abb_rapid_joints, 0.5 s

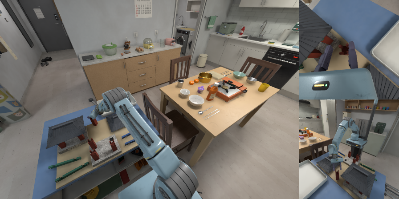R joints -11 64 -3 75 92 41 42, 779 226 145, 53 63 -56, 76 -65 0, 43. Torso joints 542. Base. Camera 13 141 809, 66 -39 -65, -51 -86 0
MoveAbsJ [-11.3,63.7,-3.3,74.7,91.8,40.6,42.5], vmax, fine, tool0;
g_MoveTo 43.2;
Set_torso [541.9];
Set_base [0.0,0.0,0.0];

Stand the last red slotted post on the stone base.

MoveAbsJ [-11.6,68.4,-2.5,71.6,95.1,39.8,38.9], vmax, fine, tool0;
g_MoveTo 40.2;
Set_base [0.0,0.2,0.0];
